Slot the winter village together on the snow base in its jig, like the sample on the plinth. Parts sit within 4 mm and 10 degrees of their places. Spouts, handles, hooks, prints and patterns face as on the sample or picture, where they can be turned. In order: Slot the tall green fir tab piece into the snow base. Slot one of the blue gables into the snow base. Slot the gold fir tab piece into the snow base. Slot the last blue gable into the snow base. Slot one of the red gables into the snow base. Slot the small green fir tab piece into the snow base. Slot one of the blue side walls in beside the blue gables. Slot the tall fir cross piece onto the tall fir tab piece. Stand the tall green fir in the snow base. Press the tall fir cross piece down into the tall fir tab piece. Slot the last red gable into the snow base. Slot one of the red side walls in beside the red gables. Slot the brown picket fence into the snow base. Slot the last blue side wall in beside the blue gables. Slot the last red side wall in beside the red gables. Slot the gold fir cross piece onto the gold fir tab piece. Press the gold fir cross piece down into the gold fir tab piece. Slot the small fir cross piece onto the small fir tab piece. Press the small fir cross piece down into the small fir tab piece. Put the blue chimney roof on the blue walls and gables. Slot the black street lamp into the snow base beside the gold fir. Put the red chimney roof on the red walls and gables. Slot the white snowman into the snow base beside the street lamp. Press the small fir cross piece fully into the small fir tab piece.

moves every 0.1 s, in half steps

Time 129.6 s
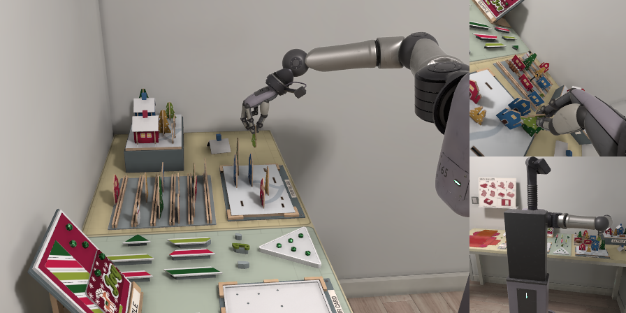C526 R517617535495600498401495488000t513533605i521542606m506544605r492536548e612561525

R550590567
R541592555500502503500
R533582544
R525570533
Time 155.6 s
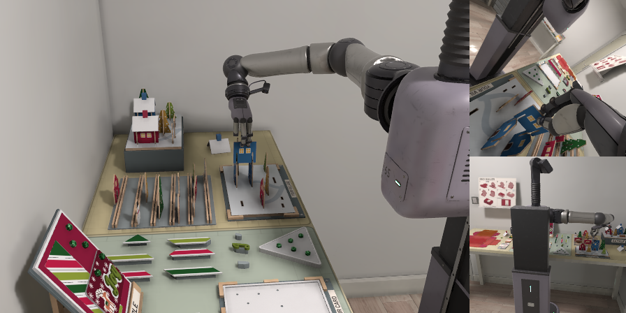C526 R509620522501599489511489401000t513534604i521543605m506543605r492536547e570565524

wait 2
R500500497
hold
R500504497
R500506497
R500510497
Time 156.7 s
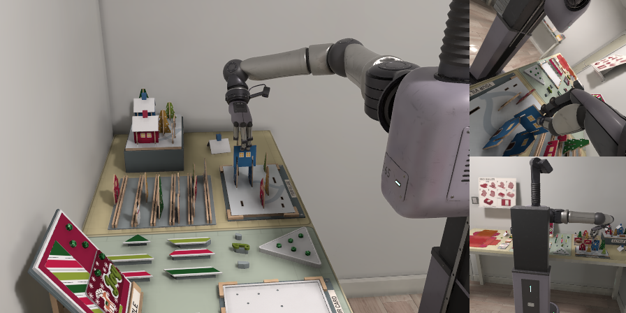C526 R509623522501599489511489401000t513534604i521543605m506543605r492536547e570565524

R500520497
R500520497
R501520498
hold
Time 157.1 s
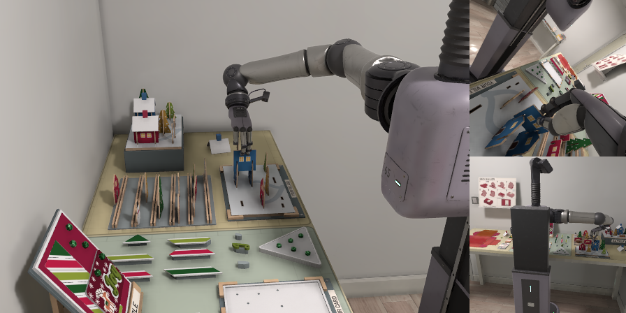C526 R509627522501599489511489401000t513534604i521543605m506543605r492536547e569565524

hold
R498502499
hold
hold
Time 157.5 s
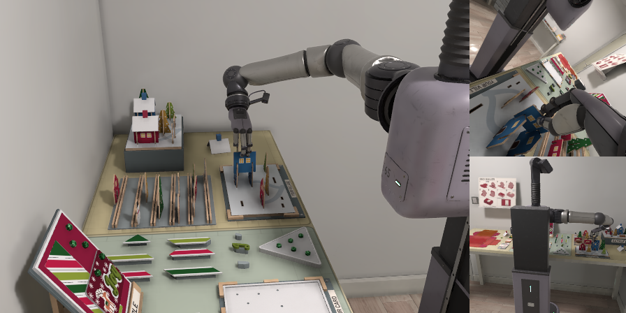C526 R509627522501599489511489401000t513534604i521543605m506543605r492536547e568565523

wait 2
R501502498
R501504498
R501508498499502502500
R500512497
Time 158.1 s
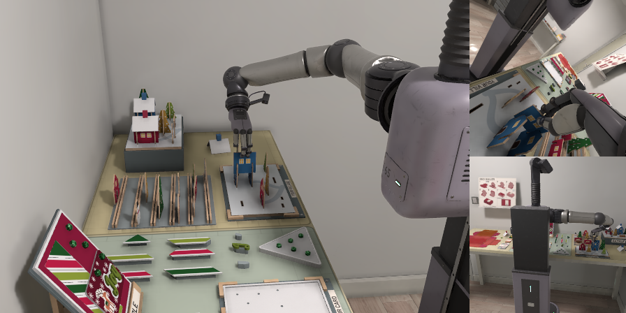C526 R509628522501599489511489401000t513534604i521543605m506543605r492536547e568565523

R500514497
R500514497500500500500
R498514499
R498514499
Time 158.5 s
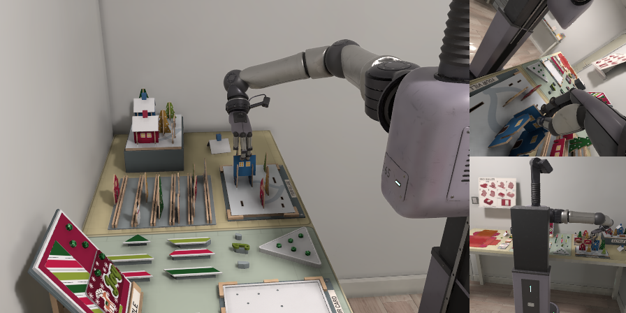C526 R509630522500599488511489401000t513534604i521543605m506543605r492536547e568566523

R501518498
R501522498
R501524498
R500526497
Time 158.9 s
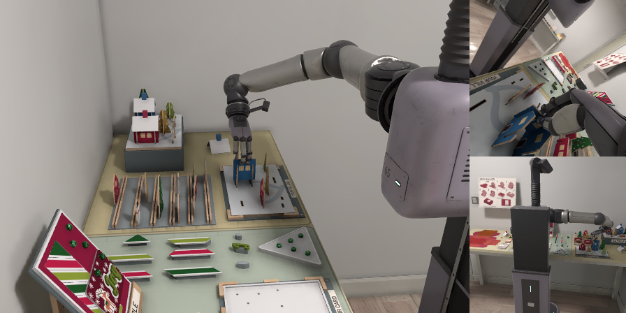C526 R509633522500599488511488401000t513534604i521543605m506543605r492536547e566566523

R498526499
R498528499
R500524497
R500518497
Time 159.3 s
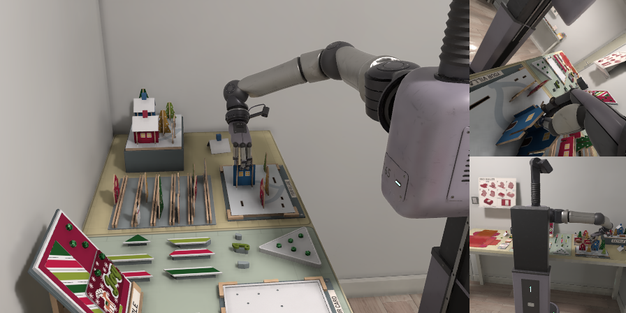C526 R509638522500599488511488401000t513534604i521543605m506543605r492536547e565567523

hold
hold
R500508500
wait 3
Rt505531482m497483489
hold
hold
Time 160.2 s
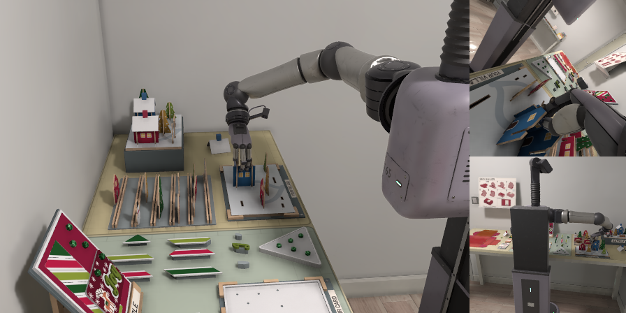C526 R509638522500599488511488401000t513534604i521543605m506543605r492536547e564567523

R501504498t502517493i497492496m499491495
R501500498t499500500i500499500m500499500
Rt500499500i500501500m500501500
R501500498t500498500i500503500m499503500
